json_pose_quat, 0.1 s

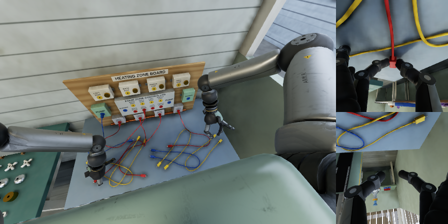R 330 -346 187, -57 -14 -81, 12 -99 8, 25, tips 0 -22 145, 23 102 129, 0 20 146, -23 100 131. L 302 360 23, -17 40 -90, -91 -42 -2, 8, tips 0 15 144, 23 -83 143, 0 -10 146, -23 -83 143. Base. Camera 127 -18 774, 58 -15 -80, -24 -97 0
{"right": {"position": [0.330, -0.346, 0.187], "rotation": [0.057, 0.950, 0.047, -0.303], "gripper": 0.025, "thumb": [0.000, -0.022, 0.145], "index": [0.023, 0.102, 0.129], "middle": [0.000, 0.020, 0.146], "ring": [-0.023, 0.100, 0.131]}, "left": {"position": [0.302, 0.360, 0.023], "rotation": [0.129, -0.823, 0.522, 0.184], "gripper": 0.008, "thumb": [0.000, 0.015, 0.144], "index": [0.023, -0.083, 0.143], "middle": [0.000, -0.010, 0.146], "ring": [-0.023, -0.083, 0.143]}, "base": [0.000, 0.000, 0.000]}

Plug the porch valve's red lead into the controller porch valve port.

{"right": {"position": [0.329, -0.346, 0.187], "thumb": [0.000, -0.023, 0.144], "middle": [0.000, 0.021, 0.146], "ring": [-0.023, 0.104, 0.128]}, "left": {"position": [0.307, 0.349, 0.048], "rotation": [0.126, -0.846, 0.481, 0.192], "gripper": 0.000, "thumb": [0.000, -0.005, 0.135], "index": [0.023, -0.080, 0.145], "middle": [0.000, 0.021, 0.128], "ring": [-0.023, -0.079, 0.145]}}
